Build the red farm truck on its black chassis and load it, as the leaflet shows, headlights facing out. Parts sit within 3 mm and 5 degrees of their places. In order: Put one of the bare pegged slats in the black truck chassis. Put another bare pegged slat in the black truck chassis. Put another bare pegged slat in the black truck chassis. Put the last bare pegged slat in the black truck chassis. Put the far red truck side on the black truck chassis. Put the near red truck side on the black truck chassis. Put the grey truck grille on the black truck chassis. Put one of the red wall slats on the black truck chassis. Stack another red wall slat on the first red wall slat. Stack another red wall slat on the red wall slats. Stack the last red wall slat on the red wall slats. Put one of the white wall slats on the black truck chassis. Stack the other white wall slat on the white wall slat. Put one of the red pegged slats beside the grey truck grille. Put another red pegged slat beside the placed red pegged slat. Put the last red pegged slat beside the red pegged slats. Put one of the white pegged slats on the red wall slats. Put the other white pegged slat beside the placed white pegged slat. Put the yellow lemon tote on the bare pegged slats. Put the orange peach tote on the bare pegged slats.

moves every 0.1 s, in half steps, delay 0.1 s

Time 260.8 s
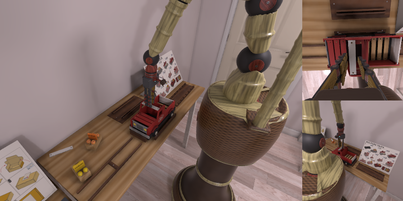C537 R504650448500600500556500583031e554490435

hold
R504496501500500500469
hold
hold
hold
hold
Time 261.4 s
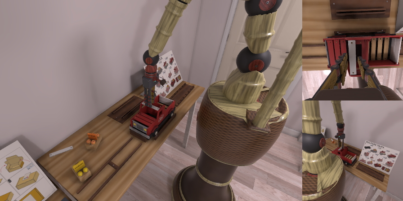C537 R504650448500600500556500583022e554490435

hold
hold
hold
hold
hold
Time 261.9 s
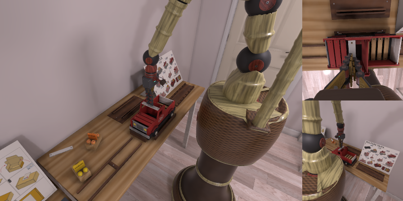C537 R504650448500600500556500583000e554490435

R504504499
R506512500
R506514500
hold
R502488501
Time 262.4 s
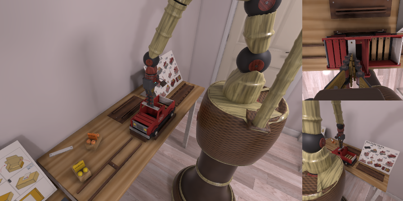C537 R504653447501600500556500583000e553491435

R502474501
R504474501
hold
hold
hold
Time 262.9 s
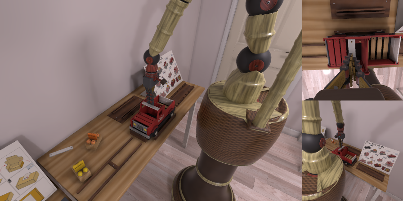C537 R505649447500600500556500583000e555489434

hold
hold
R504496501500500500532
hold
R502498501
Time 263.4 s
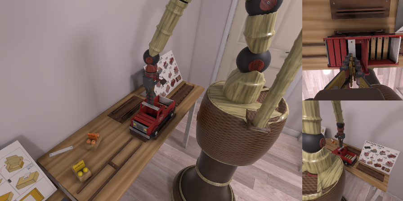C537 R505649447501600500556500583000e555489434

R502498501
hold
hold
hold
hold
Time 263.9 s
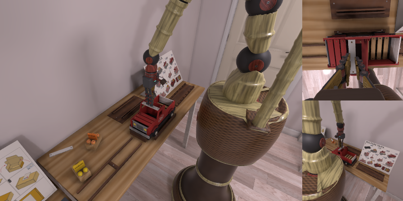C537 R504649447501600500556500583021e555489434

hold
hold
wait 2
R502490501
R502486501
R502486501
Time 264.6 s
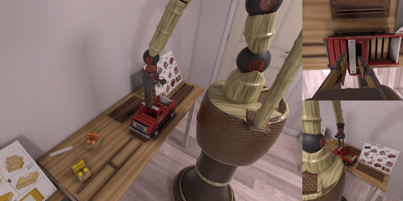C537 R504648447501600500556500583032e556488434

hold
hold
hold
hold
hold
B502506500
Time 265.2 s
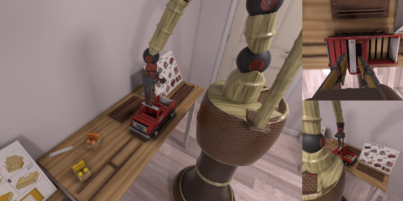C537 R504648447501600500556500583032e556488434

B504516500
R501498498 B508528500
B511540500
B514550500
B515558499
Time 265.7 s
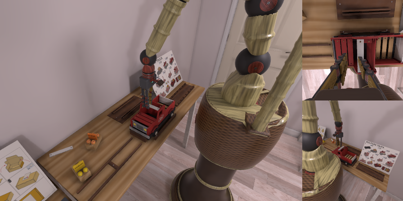C537 R497648437500600500556500583032e547488421

B517563499
B518566500
B519567500
B518566500
B517563500
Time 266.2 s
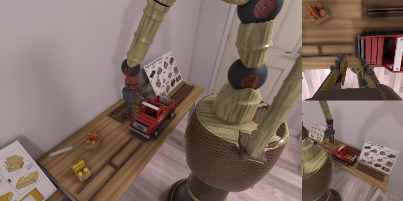C537 R478648409501600500556500583032e528488393

B515556500
B513547500
R506496506499500502500 B510537500
B507526500
B504513500
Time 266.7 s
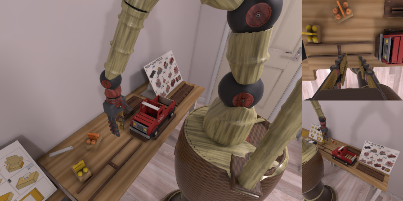C537 R464648388500600500556500583032e516488375

hold
hold
hold
hold
hold
